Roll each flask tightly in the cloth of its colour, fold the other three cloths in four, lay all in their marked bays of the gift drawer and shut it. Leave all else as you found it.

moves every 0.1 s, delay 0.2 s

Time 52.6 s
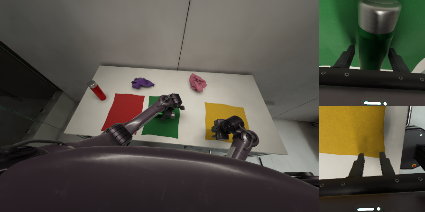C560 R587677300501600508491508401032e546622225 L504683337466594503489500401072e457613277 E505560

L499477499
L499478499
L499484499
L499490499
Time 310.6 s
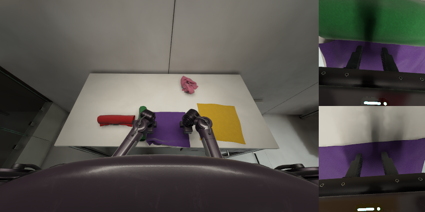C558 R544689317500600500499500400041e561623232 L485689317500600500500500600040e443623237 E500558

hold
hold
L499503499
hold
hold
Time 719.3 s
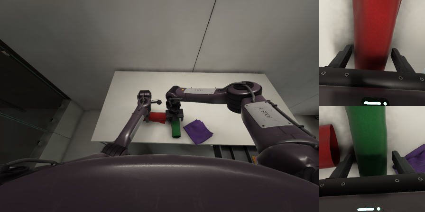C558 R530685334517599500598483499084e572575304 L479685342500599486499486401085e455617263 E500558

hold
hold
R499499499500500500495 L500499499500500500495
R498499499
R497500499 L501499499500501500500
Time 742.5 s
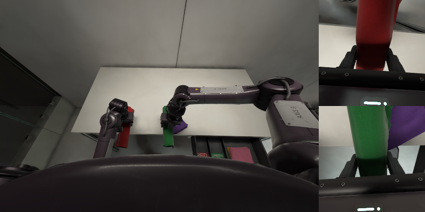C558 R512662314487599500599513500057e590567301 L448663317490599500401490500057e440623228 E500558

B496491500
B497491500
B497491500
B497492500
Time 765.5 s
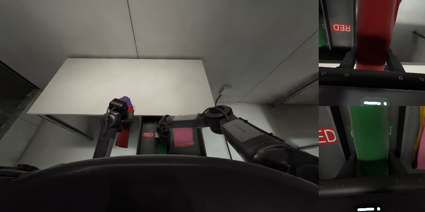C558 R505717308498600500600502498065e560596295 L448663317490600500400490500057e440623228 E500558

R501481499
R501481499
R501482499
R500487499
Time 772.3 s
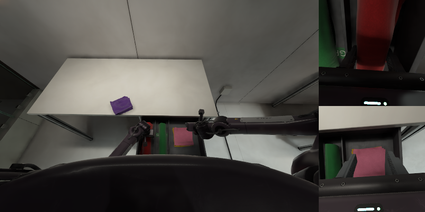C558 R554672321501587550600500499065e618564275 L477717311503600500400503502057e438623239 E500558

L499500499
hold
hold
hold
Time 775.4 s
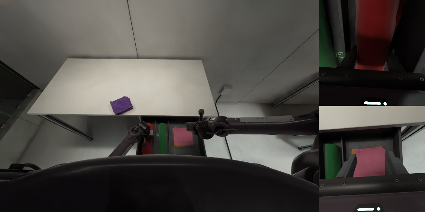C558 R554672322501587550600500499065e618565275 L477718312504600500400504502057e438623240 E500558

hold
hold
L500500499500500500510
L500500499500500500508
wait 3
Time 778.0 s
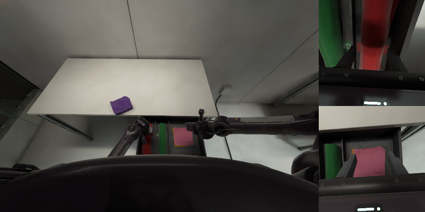C558 R554672321501587550600500499065e618564275 L477704311504600500400504502065e437623234 E500558

hold
L500500499500500500460
L501501499501500501460
L502502498501500502460
L501503497500500502500
L501502497500500502500
L501501498500500501460
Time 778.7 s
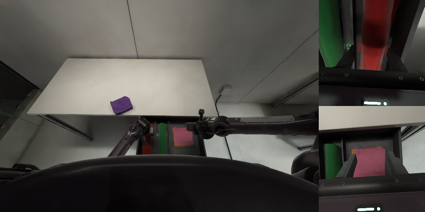C558 R554672321501587550600500499065e618564275 L478705311502600500400502502063e436623235 E500558

L500500499500500500465
hold
hold
hold
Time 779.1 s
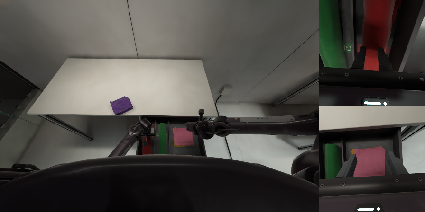C558 R554672321501587550600500499065e618564275 L479706311500600500400500502025e436623236 E500558

hold
hold
hold
L500501499
L500502499
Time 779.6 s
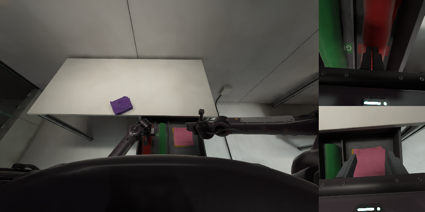C558 R554672321501587550600500499065e618564275 L479706311500600500400500502003e436623236 E500558

L499502499
L499503499
L500503499
L500501499500499500500
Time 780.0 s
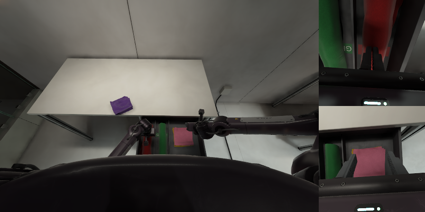C558 R554672321501587550600500499065e618564275 L479707310500600500400500502003e436623236 E500558

hold
L499500499
hold
hold
hold
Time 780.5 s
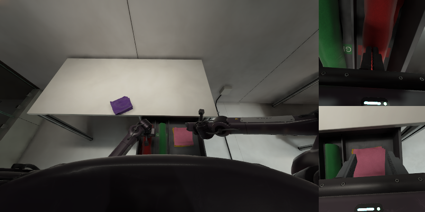C558 R554672321501587550600500499065e618564275 L479708310500600500400500501003e436623237 E500558

L499500499
L499501499
hold
L499501499
hold
L499501499
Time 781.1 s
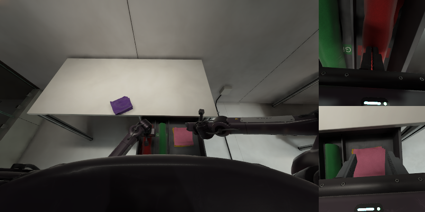C558 R554672321501587550600500499065e618564275 L479708310500600500400500501003e436623237 E500558

hold
L499501499
L500501499
L500501499
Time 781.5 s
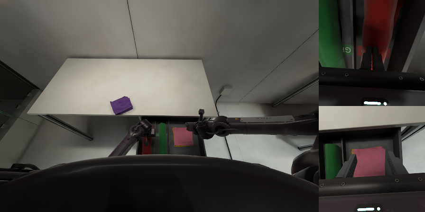C558 R554672321501587550600500499065e618564275 L479709310500600500400500501003e436623237 E500558

hold
hold
L498500499
L496500499
L494501499
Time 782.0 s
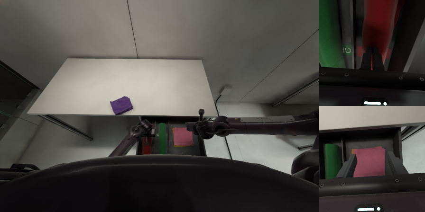C558 R554672321501587550600500499065e618564275 L479709310500600500400500501003e436623237 E500558

L494501499
L494501499
L493501499
L493501499
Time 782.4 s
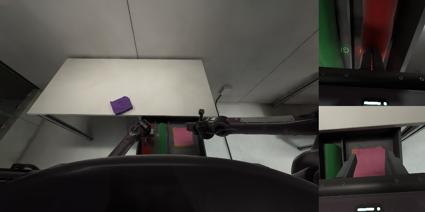C558 R554672322501587550600500499065e618564275 L477709310500600500400500501002e435623237 E500558

L493501499
L493501499
L493501499
L493501499
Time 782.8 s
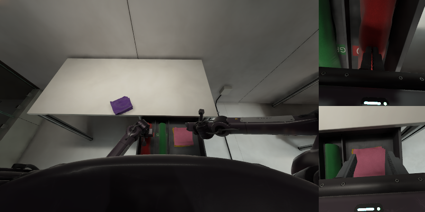C558 R554672321501587550600500499065e618564275 L475709310500600500400500501002e435623236 E500558

L493501498
L493502498
L493502499
L493501498
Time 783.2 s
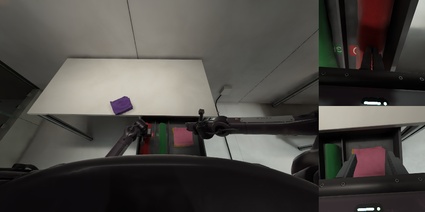C558 R554672321500587550600500500065e618564275 L472709311500600500400500501003e434623235 E500558

L493501498
L494501499
L496501499
hold
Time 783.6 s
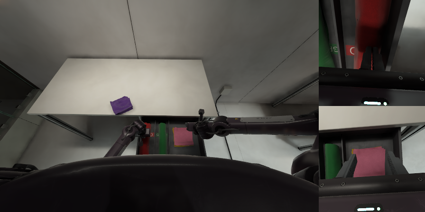C558 R554672322501587550600500499065e618564275 L470709311500600500400500501003e433623234 E500558

hold
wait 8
L499499499
R499499499
L499499499
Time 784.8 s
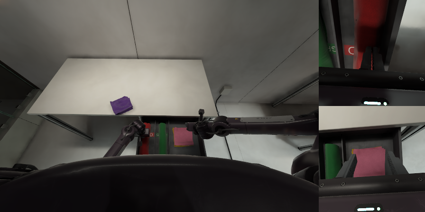C558 R554672321501587550600500499065e618564275 L469709310500600500400500501003e433623234 E500558

L499497499
L500495498
L500494499501501500500
L499495499
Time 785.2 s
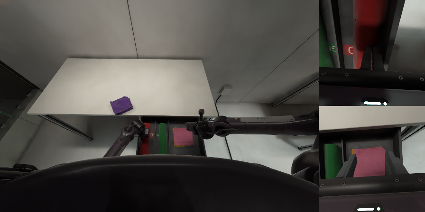C558 R554672321501587550600500499065e618564275 L469708310500600500400500501003e433623234 E500558

L499496499
L499497499
L500498499
hold
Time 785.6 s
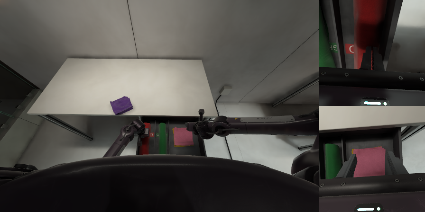C558 R554672321501587550600500499065e618564275 L469706310500600501400500502003e433623233 E500558

hold
hold
L499496500500500500535
L498491500
L498483501
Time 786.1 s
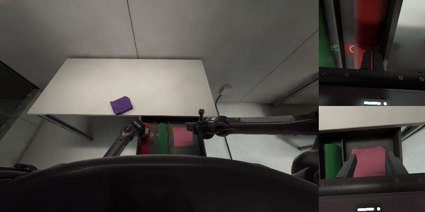C558 R554672321501587550600500499065e618564275 L469705310500600501400500502003e433623233 E500558

L497476502
L497470504
R500499499 L497467506
L499469508504501500500
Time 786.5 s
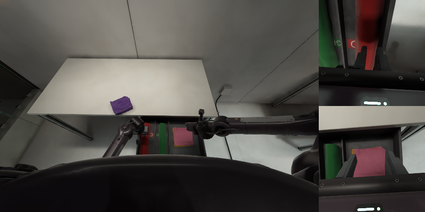C558 R554672321501587550600500499065e618564275 L468695312500600501400500502035e435623230 E500558

L500474510509503499500
L501477512512504499500
L502477513513504499500
L503478514512504499500
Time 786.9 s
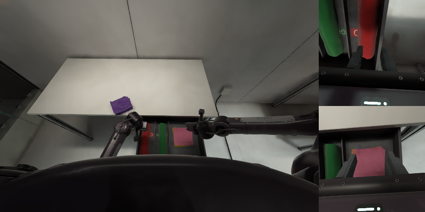C558 R554672321500587550600500500065e618564275 L469683317501599513400500506038e433622228 E500558

R499499499 L504479515512504499500
L506481516513504498500e475494507
L507483516513504498500e474493509
L507486515512504499500e476493513
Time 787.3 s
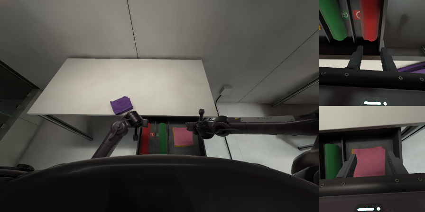C558 R554672321501587550600500499065e618564275 L471674324504595531401501512038e422620230 E500558

L506489513510503499500e479493515
L504493509507502499500
L502496505504501499500
L501498502
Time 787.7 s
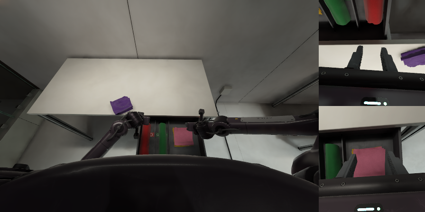C558 R554672321501587550600500500065e619564275 L474669330507589544401500517038e412617236 E500558

hold
hold
hold
B501502500
B505509500
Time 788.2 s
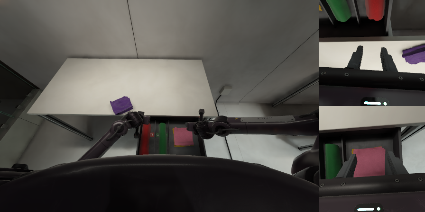C558 R554672321501587550600500499065e619564275 L474668330508589546401500517038e412616236 E500558

B510519500
B514529500
B519537500
B523544500
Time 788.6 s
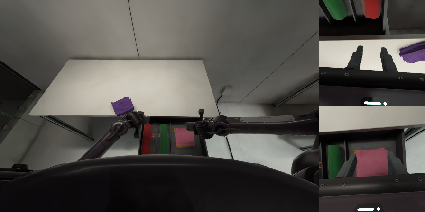C558 R553672322500587550600500500065e616565276 L473668331508589546401500517038e410617237 E500558

B526550500
B527554501
B529556501
B529557500
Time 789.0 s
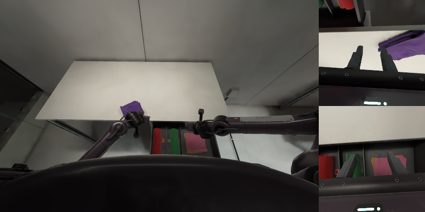C558 R554672322501587550600500500065e618564275 L474669331508589546401500517038e412617236 E500558

L500499499 B529557500
B528554500
B525549500
B522544500
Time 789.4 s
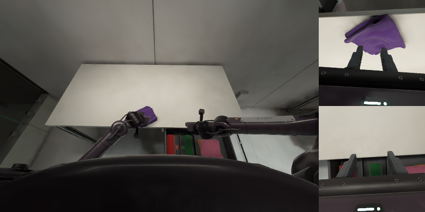C558 R555672321501587550600500499065e619564275 L475669330508589546401500517038e412616236 E500558

B519538500
B515530500
B510520500
B506510500
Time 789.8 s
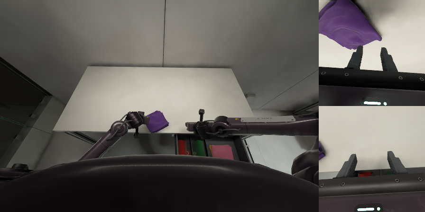C558 R555671321501587550600499499065e620564274 L475669330508589546401501517038e413616235 E500558

hold
hold
hold
hold
